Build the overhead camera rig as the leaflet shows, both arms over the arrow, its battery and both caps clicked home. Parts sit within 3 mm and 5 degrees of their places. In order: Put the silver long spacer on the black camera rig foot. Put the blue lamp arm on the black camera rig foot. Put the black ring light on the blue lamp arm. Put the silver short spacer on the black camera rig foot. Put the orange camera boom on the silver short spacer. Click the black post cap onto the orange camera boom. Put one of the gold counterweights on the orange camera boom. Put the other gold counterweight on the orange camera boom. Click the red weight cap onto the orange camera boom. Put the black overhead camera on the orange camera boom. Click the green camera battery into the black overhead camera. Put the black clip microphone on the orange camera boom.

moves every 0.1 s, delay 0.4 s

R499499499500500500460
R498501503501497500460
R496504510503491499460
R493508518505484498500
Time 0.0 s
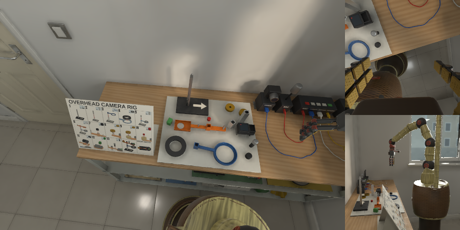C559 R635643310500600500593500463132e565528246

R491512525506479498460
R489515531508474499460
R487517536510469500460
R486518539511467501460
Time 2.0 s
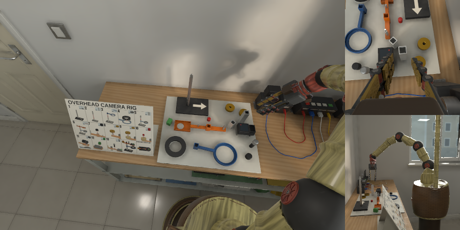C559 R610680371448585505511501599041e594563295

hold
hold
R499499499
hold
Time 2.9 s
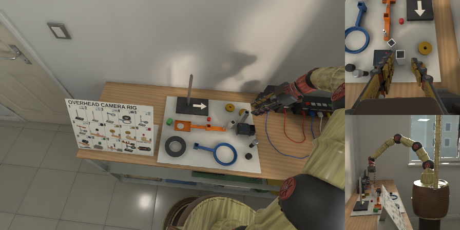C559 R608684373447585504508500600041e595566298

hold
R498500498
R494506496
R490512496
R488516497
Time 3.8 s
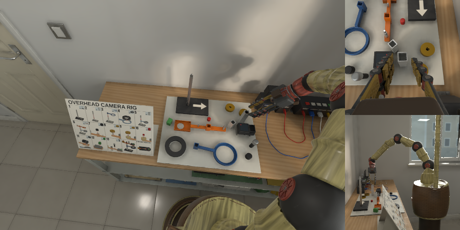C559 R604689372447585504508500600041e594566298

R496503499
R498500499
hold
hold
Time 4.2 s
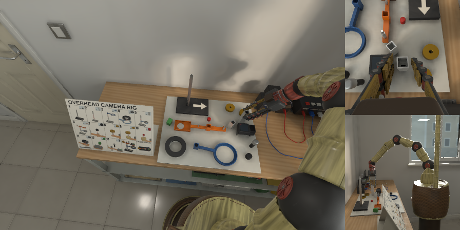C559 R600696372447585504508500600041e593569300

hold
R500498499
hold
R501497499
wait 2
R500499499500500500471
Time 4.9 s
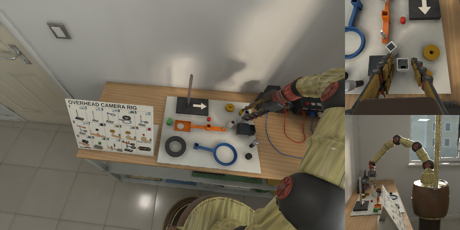C559 R600696372447585504508500600041e593569300

hold
hold
hold
hold
hold
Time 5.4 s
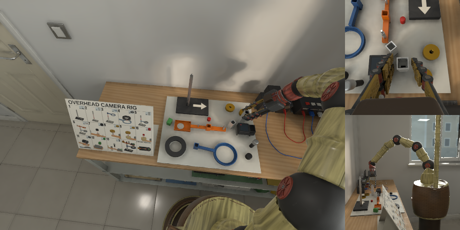C559 R600696372447585504508500600041e593569300

hold
hold
R499498499
R499491499
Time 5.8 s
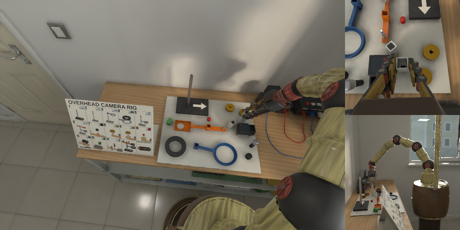C559 R600696372447585504508500600025e593569300

R499481499
R500471499
R499465499
R491460502
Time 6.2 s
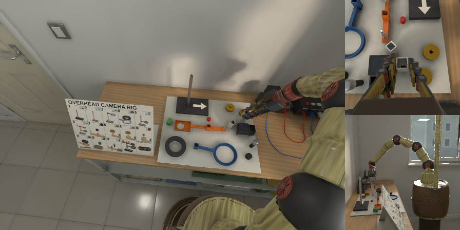C559 R600695372447585504508500600025e593568300

R478456507
R466457512
R458459515
R453461517500501501500
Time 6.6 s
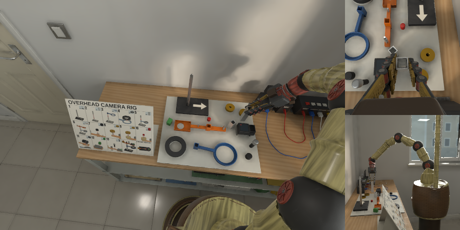C559 R599682373448585505508500600025e589561296

R452461517
R453461516
R454460517
R454461517500501501500
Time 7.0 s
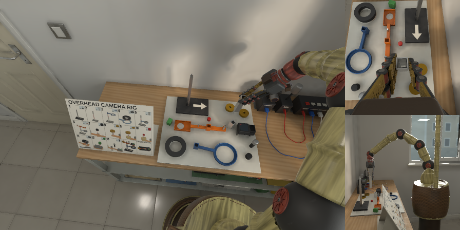C559 R582664379448585505509500600025e579552293

R454461516
R454460516
R455460516
R456460516
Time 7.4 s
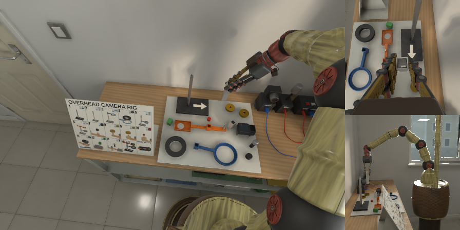C559 R562648387448585505510501600025e568547291

R457462515500501501500
R461466514
R467471511
R474480509
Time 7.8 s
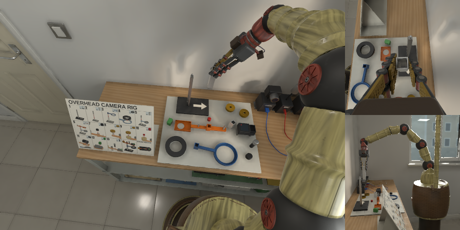C559 R543632395448585505510501599025e560544291

R480491506
R487499504
R495502501
R500501498
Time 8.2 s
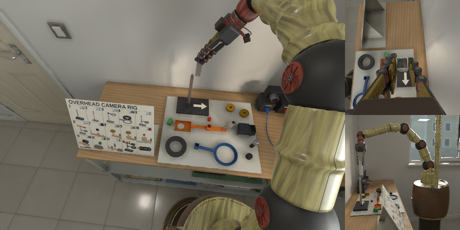C559 R528621401448585505511501599025e555544293

hold
hold
hold
R501499499
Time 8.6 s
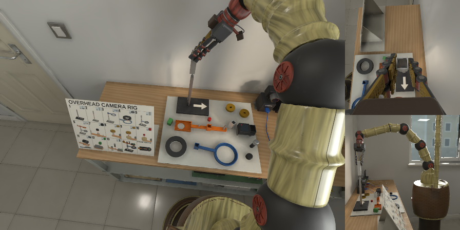C559 R524622402447585505511501599025e553545293

R501501498501500500500
R502503498502499499500
R502503497
R501503498
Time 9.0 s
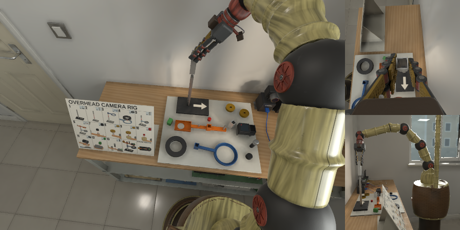C559 R524622402447585505511501599025e553545294

R501507498
R501510498
R501512498
R500513498
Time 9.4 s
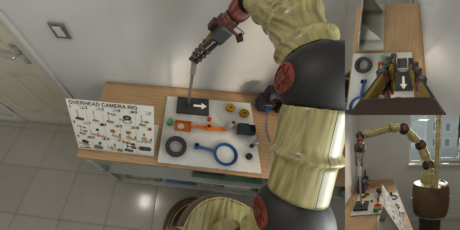C559 R525624402448585506510499599025e553544293

R500518498
R501525499
R501534499
R501540499
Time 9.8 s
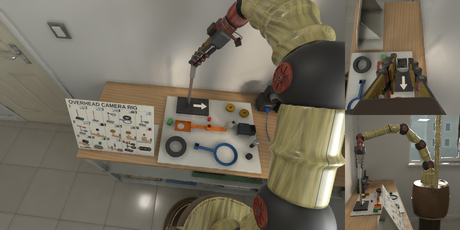C559 R524630402448585506510499599025e553546294

R501543499
R501543499
R501543498
R501541498501500500500
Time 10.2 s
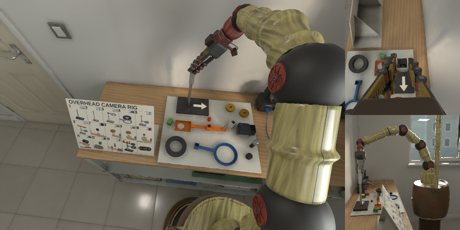C559 R524644402448585506510499599025e554549298

R501542498
R500542498
R500541498
R500538498
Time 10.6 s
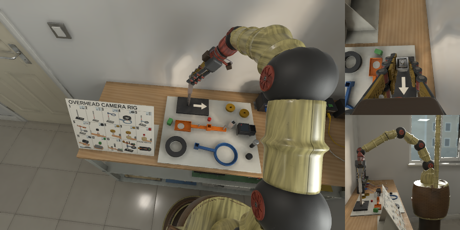C559 R525663402448585506510499599025e554556303

R501531499
R501524499
R500515499
R500510498
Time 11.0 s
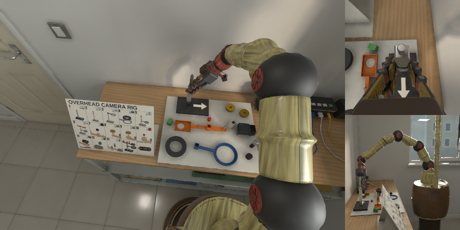C559 R524682401448585506510499599025e554563309

R500505498
R500502499
hold
hold
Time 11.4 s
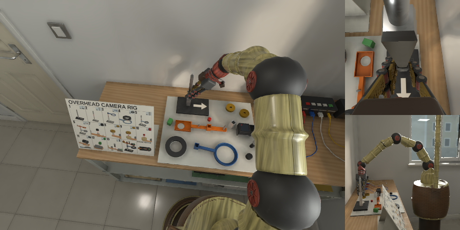C559 R524691401448585506510499599025e555568312

R500499499501500500517
hold
hold
hold
R500499498
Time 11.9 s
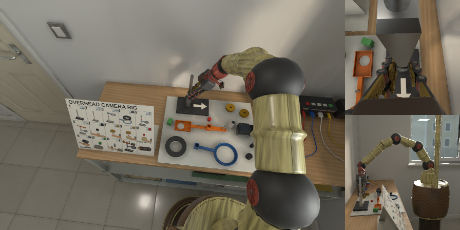C559 R524691402448585506510499599025e555568313

hold
hold
hold
hold
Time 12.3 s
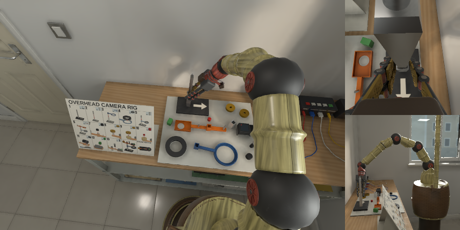C559 R524692401448585506510499599039e555568312

hold
R507488498500500500493
R513477497
R521465496
R524462492
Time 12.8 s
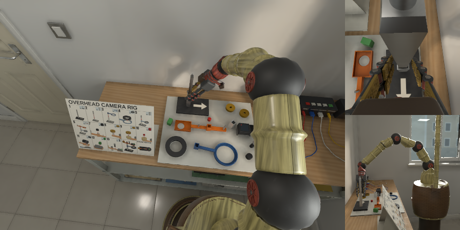C559 R524692401448585507510498599042e555568312

R524470478499501496500
R521486460498502492500
R515503446498503489500
R511515439497504486500
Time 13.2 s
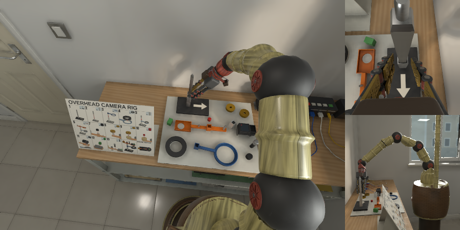C559 R531682400448585507511498599035e558561307

R509521437497504485500
R510521437497504486500
R512520437496504486500
R512519437495504485500
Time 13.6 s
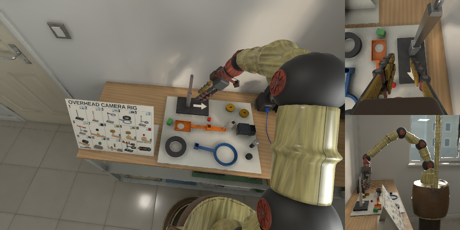C559 R538677387457590507513498599035e557552296

R512518439496503486500
R511518442496503487500
R510518451496503489500
R508520461497503491500
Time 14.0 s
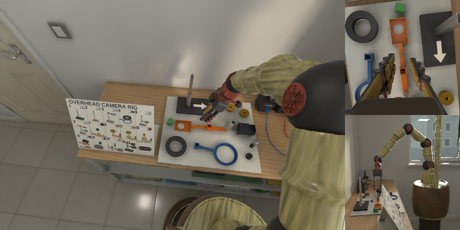C559 R543687358479598506520499598035e552543279

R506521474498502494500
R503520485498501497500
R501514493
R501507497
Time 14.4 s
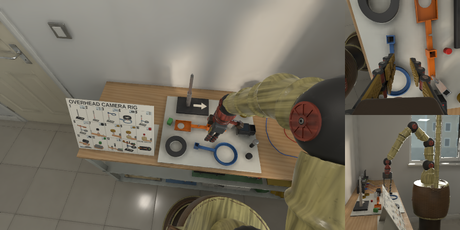C559 R547695336496600502525499597035e549541274

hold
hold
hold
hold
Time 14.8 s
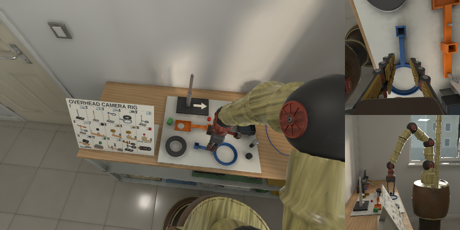C559 R548703330500600500526500596035e549543277

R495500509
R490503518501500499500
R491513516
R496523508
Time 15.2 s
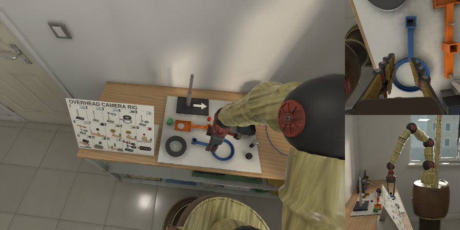C559 R548703330500600500526500596035e549543277

R499526501
R501521500
R501512498
R501505498
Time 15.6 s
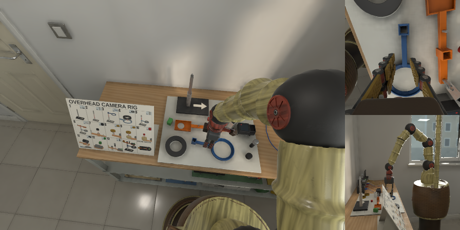C559 R545708336501600500526500596035e547548285

hold
hold
hold
R500499499500500500466
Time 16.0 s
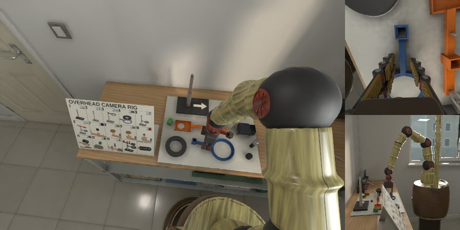C559 R545716336501600500526500596035e546552289

hold
hold
hold
R501498499
hold
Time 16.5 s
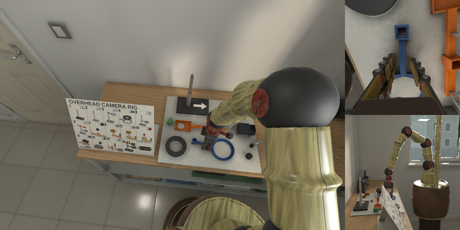C559 R545716337501600500526500596035e546553290

hold
hold
hold
hold
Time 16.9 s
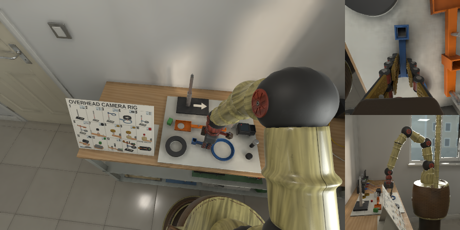C559 R545716337501600500526500596014e546553289

R500493499
R500482499
R501471500
R501462501
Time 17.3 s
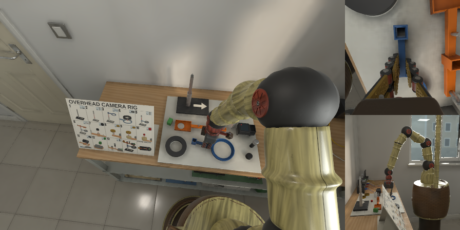C559 R545716337501600500526500596014e546553289

R500456508
R499450519499499500500
R498447527499497500500
R498445533500497500500
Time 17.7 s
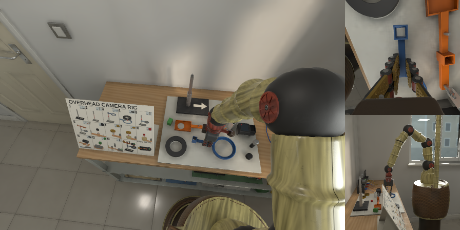C559 R545706337501600501526499596014e547546282

R498446535500497500500
R498446535500497500500
R498448536500497500500
R498449539500497500500
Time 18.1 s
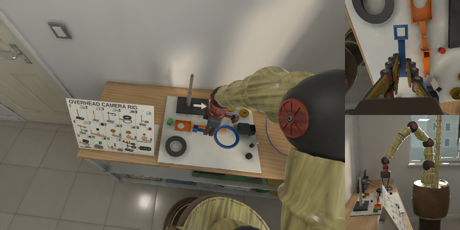C559 R544685348501600500523499597014e547539274

R498453542500497500500
R497456545500497500500
R497460546501497500500
R497464546501497500500
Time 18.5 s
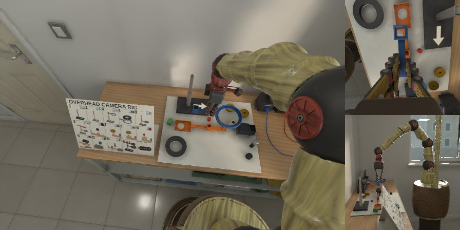C559 R543663364501600500519500598014e547537275

R498470543
R498477539501498500500
R499486532501498500500
R499496524
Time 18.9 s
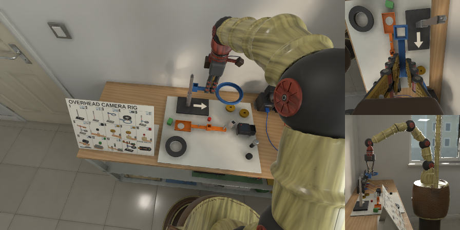C559 R542646384501600499515500599014e546540284

R500502514501499500500
R500503505
R500501499
hold
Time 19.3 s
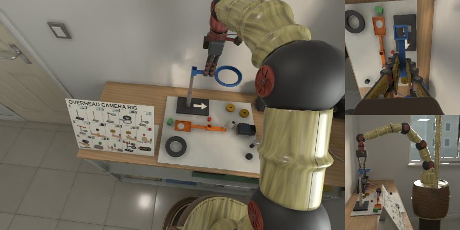C559 R541640397501600499512501599014e546544293

hold
R501498499
hold
hold
